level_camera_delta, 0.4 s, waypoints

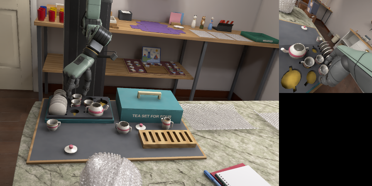R -188 503 965, 0 100 0, -67 0 -74, 29, tips 19 23 149, 20 90 150, 8 53 82, -13 49 74. Base. Camera 557, 6 43 90, 99 -14 0

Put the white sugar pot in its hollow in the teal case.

R500496500499500500501t500499500i500500500m500499506r500500505 B500500500
